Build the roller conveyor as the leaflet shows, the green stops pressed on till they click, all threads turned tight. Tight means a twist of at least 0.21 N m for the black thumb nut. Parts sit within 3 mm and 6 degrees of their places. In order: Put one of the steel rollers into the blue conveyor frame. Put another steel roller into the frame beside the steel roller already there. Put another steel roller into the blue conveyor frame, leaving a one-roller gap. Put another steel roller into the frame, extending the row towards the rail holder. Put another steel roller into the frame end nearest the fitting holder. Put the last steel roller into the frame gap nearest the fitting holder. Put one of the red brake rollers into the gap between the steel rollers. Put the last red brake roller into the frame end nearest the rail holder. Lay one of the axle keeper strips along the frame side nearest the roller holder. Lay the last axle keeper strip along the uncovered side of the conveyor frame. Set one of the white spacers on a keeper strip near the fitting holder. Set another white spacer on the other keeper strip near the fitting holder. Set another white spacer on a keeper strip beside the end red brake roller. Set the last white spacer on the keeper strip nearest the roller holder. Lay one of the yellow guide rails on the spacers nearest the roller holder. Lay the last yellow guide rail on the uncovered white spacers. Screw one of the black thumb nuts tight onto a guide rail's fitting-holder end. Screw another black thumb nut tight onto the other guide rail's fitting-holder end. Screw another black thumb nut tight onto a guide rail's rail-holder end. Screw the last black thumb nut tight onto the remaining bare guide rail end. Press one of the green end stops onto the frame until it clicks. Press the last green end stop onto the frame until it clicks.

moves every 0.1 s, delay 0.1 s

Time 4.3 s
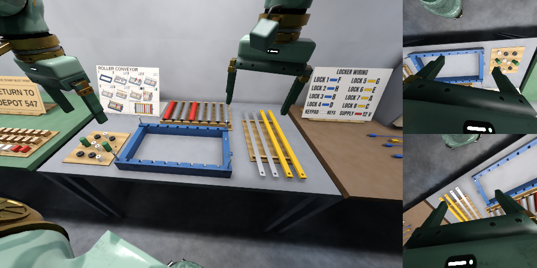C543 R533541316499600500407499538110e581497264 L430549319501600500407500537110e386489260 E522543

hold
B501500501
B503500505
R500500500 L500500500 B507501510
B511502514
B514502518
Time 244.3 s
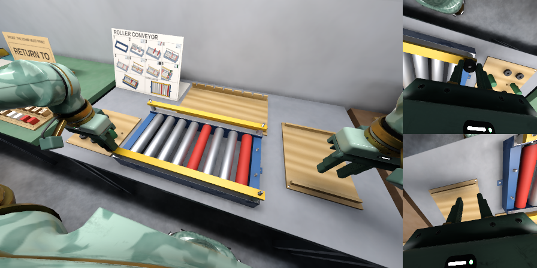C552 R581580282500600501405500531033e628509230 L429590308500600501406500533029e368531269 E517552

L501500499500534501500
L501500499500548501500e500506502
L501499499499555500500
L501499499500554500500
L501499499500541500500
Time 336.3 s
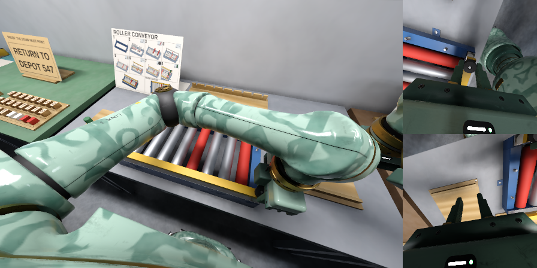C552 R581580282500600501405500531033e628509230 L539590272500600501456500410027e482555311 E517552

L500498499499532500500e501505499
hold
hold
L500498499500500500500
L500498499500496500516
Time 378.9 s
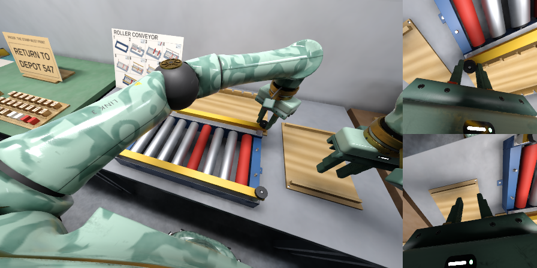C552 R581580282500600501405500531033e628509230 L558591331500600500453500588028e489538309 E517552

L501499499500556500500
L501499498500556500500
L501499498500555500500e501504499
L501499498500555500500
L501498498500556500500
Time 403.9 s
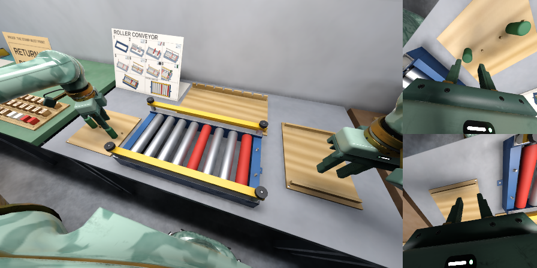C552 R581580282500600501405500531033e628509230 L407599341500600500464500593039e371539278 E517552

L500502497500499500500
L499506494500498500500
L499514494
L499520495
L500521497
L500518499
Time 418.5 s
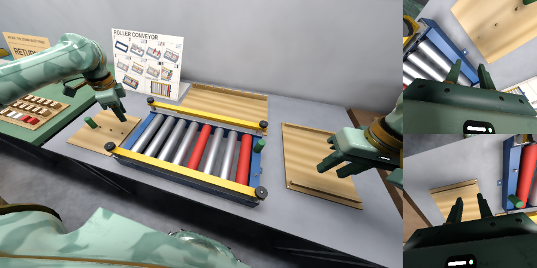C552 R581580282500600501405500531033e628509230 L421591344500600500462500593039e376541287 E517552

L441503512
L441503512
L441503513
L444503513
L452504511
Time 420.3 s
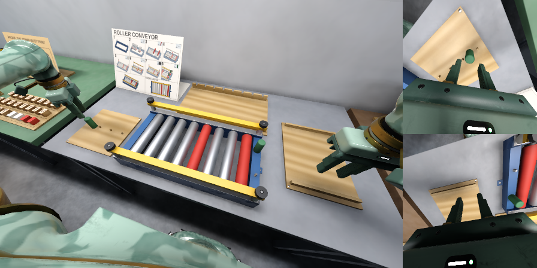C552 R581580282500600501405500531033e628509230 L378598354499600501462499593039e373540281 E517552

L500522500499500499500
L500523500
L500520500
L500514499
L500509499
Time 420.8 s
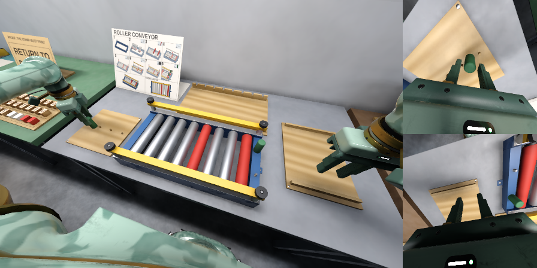C552 R581580282500600501405500531033e628509230 L378609354500600499462501593039e374543282 E517552

hold
L500501500
hold
hold
L500499499500500500461
hold
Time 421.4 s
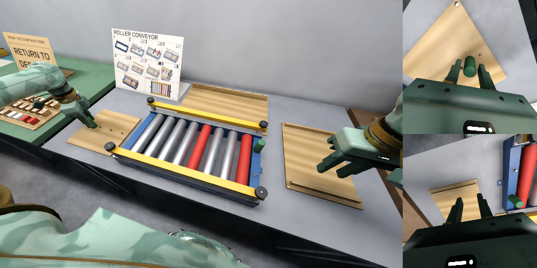C552 R581580282500600501405500531033e628509230 L378611354500600500462500593037e374543282 E517552

hold
hold
L500498500
L500493500
L500486500
L502473499
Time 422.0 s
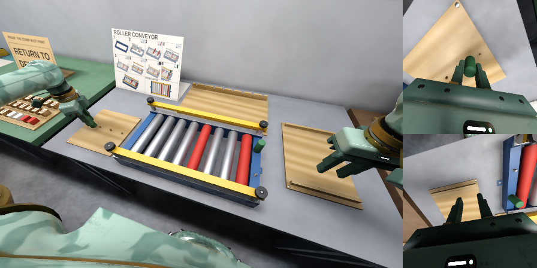C552 R581580282500600501405500531033e628509230 L378608354500600500462500592025e373542282 E517552

L504461498
L507454497
L510451495
L519455492
L529462489
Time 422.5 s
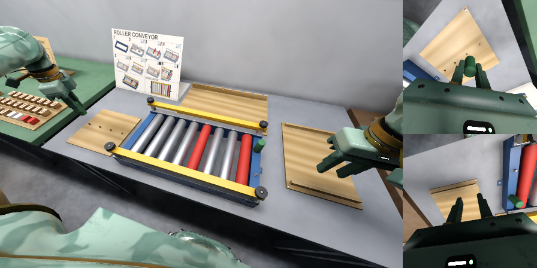C552 R581580282500600501405500531033e628509230 L382587352500600500462500592025e372539280 E517552

L539476485
L546488482500500500500
L549496481
L551499481
L550500481
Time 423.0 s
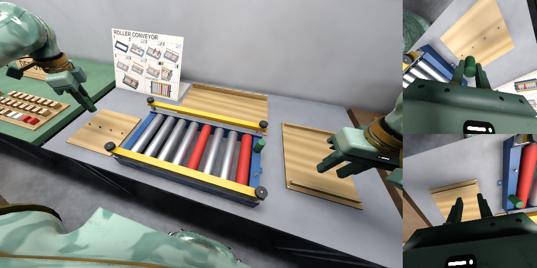C552 R581580282500600501405500531033e628509230 L407578342499600501462499592025e372538280 E517552

L550500481
L550500480e509501517
L551500480e512502520
L551500481
L550501480
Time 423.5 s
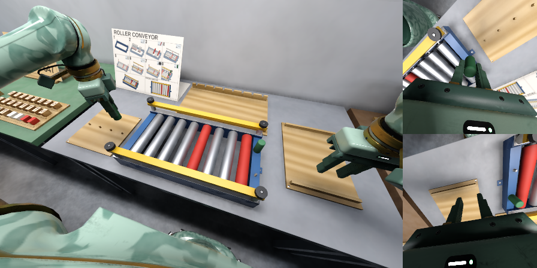C552 R581581282500600501405500531033e628509230 L434578332500600500462499592025e378540290 E517552

L550500481
L550499481
L550500481
L550500480
L550499480
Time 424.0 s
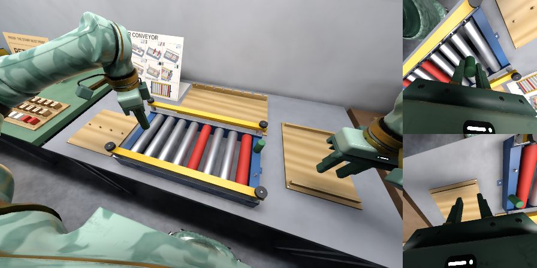C552 R581581282500600501405500531033e628509230 L461578322500600500462500592025e393541306 E517552

L546499482
L529500489
hold
hold
L499499499
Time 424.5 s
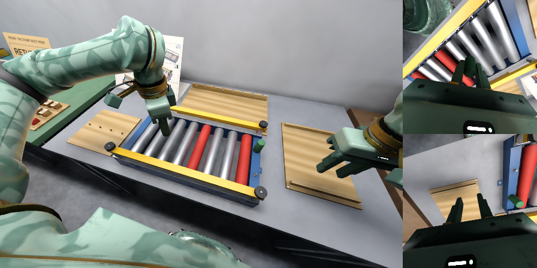C552 R581581282500600501405500531033e628509230 L474578317500600500462500592025e404540314 E517552

L504499498
L521500492
L539500485
L548499482501500500500e549497521
L549499482e551498517
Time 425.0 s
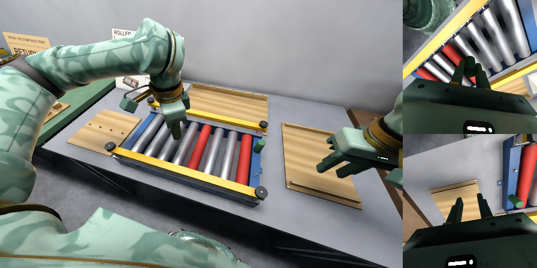C552 R581581282500600501405500531033e628509230 L486578313499600500462500592025e412538318 E517552

L548499481e552497513
L549499481
L549500481
L550499481
L550499481e552500496
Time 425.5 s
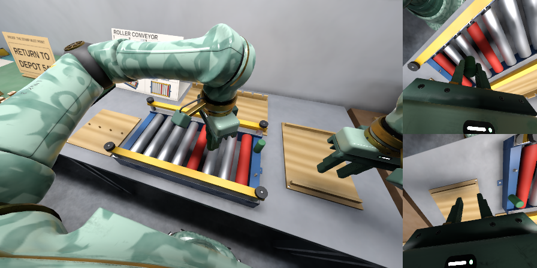C552 R581580282500600501405500531033e628509230 L515578301499600500462499592025e448534324 E517552

L549499481e552502492
L549500481e549501489
L547501482e546501487
L538505485e537505487
L528510489
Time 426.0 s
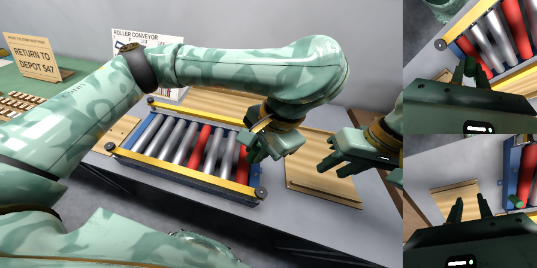C552 R581580282500600501405500531033e628509230 L538579292499600500462500592025e470534319 E517552

L517514493
L510516497
L505515499
L502512499
L500507499
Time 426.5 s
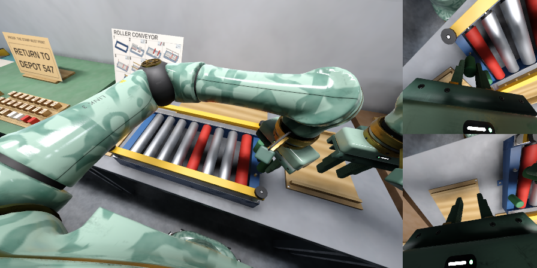C552 R581580282500600501405500531033e628509230 L545587290500600500462500592025e478541315 E517552

hold
hold
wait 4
L500501500
L500503500
L500505500
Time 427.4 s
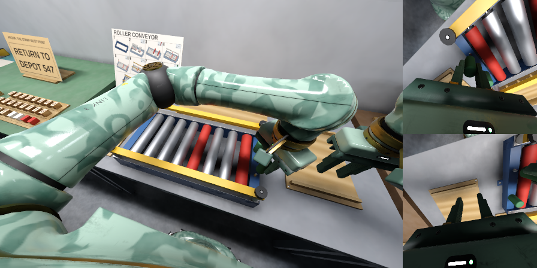C552 R581580282500600501405500531033e628509230 L545589290500600500462500592025e478542315 E517552

L500505500
L500505500
L499505500
L499505500
L500505500
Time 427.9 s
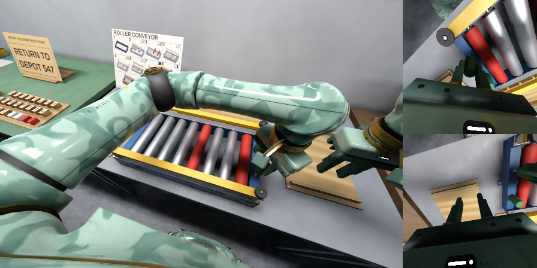C552 R581580282500600501405500531033e628509230 L545592290500600500462500592025e478544315 E517552

L500505501
L500505500e499509499
L500505500
L500505500
L500505500
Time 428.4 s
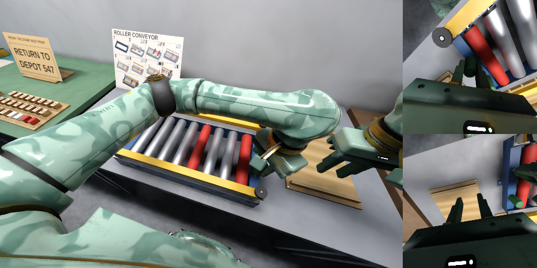C552 R581581282500600501405500531033e628509230 L546595290500600500462500592025e478547315 E517552

L500504500
L499504499
L499505499
L500506500
L500505500
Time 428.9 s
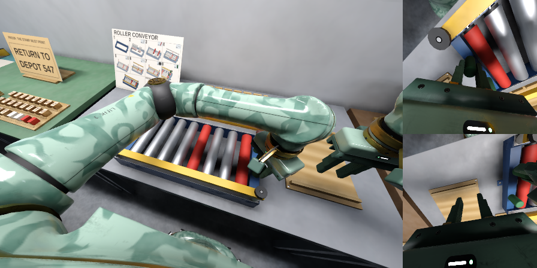C552 R581581282500600501405500531033e628509230 L545598290500600500462500592025e478549315 E517552

L500505499
L499505499
L499505500
L500505500
L500505500
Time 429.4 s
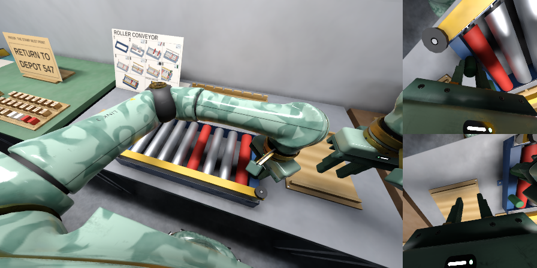C552 R581581282500600501405500531033e628509230 L545601290500600500462500592025e478552314 E517552

L500506500
L500509500
L500511500
L500512500
L500500500
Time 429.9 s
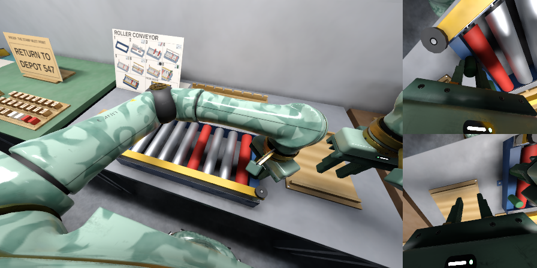C552 R581581282500600501405500531033e628509230 L546601291500600500462500592025e478553315 E517552

hold
hold
hold
hold
hold
L500497499
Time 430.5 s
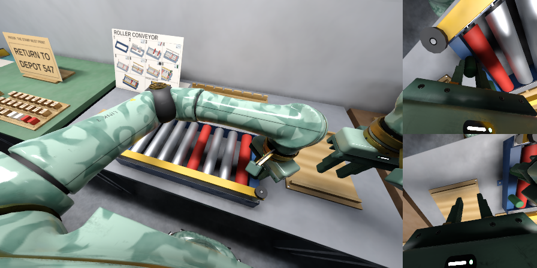C552 R581581282500600501405500531033e628509230 L546601290500600500462500592025e477552314 E517552

L500496499
hold
hold
hold
hold
hold
L500499499
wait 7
L500499499500500500514
hold
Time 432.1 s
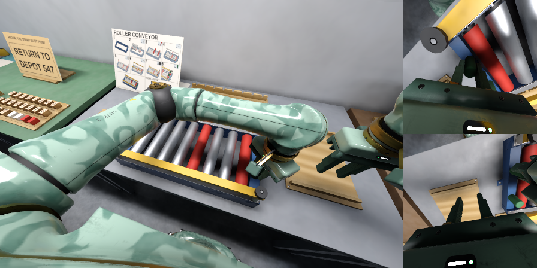C552 R581581282500600501405500531033e628509230 L546601290500600500462500592025e477552314 E517552

hold
hold
L499498500
L499491500
L499480500
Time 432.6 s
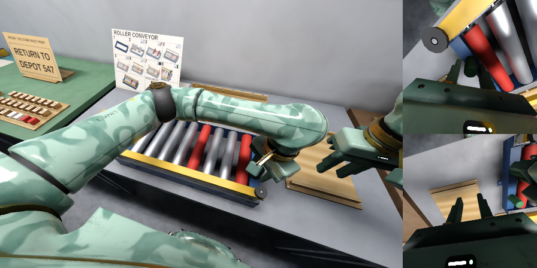C552 R581581282500600501405500531033e628509230 L545600290500600500462500592039e477551315 E517552

L499467500
L493460502
L472469509500496500500e475476513
L452482516500492500500e454486518
L441493520500490500500e443492517
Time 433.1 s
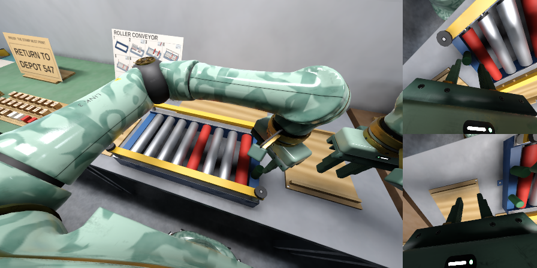C552 R581581282500600501405500531033e628509230 L540585292501600500460500591039e472539318 E517552

L439497520500489501500e439495513
L438499520500489501500e436497508
L438498520500489501500e433497502
L438498520499489501500e433499496
L438499520499489501500e433500489
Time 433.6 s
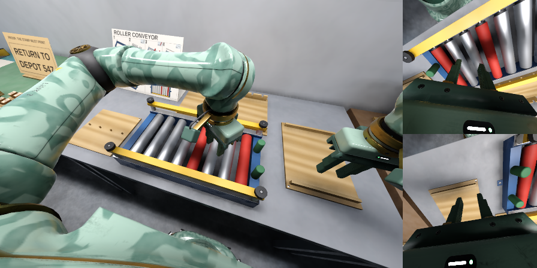C552 R581581282500600501405500531033e628509230 L505582304501600501441500581039e432537323 E517552

L438500520499490501500e433501482
L438499520500490501500e436502476
L438499520500489502500
L438499520500489502500
L438498520500489501500
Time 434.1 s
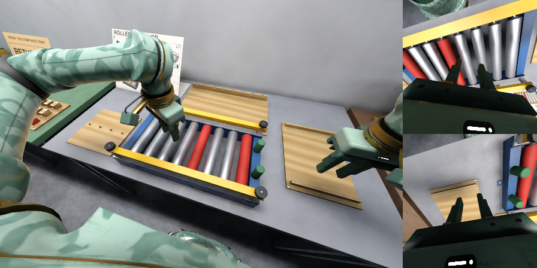C552 R581580282500600501405500531033e628509230 L472582316501600500426500567039e397537309 E517552

L438498520500489501500
L438499521500489501500
L438499521499490501500
L438499520500490501500
L438499520500489501500
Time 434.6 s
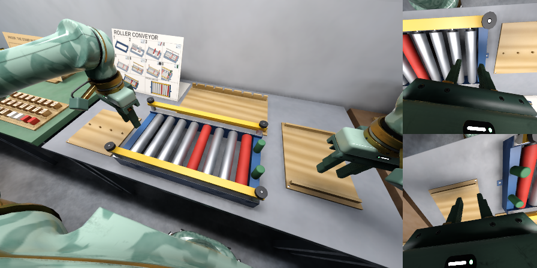C552 R581580282500600501405500531033e628509230 L439580327501600500414501552039e376537287 E517552

L438499520500489501500
L440499520500490501500
L444499518500491501500
L452499515500492501500
L467499511501494501500
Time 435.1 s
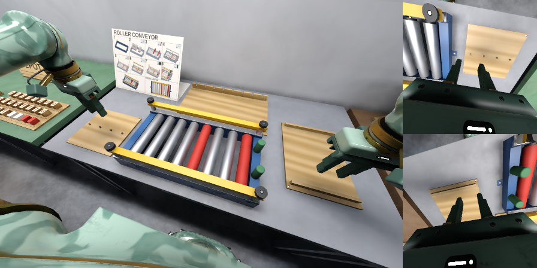C552 R581580282500600501405500531033e628509230 L408580338501600500406501535039e370536276 E517552

L480500506501496501500
L490500502
hold
L499500500500500501500
hold
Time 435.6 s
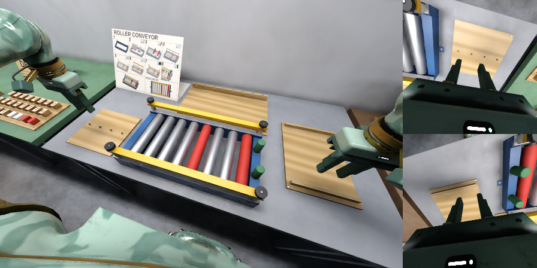C552 R581580282500600501405500531033e628509230 L400580340501600500405501531039e370536275 E517552

hold
hold
hold
hold
hold
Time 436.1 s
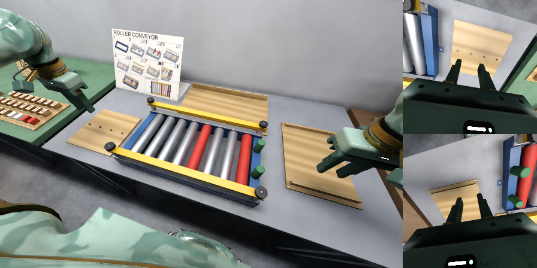C552 R581580282500600501405500531033e628509230 L400580340500600500405500531039e370536275 E517552

hold
hold
hold
hold
hold
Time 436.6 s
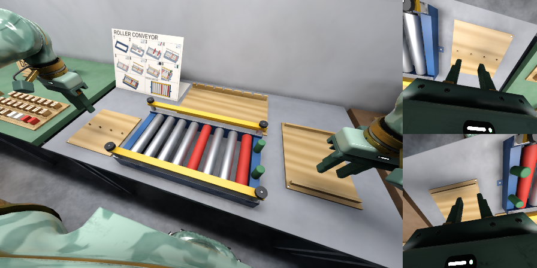C552 R581580282500600501405500531033e628509230 L400580340500600500405500531039e370536275 E517552

done
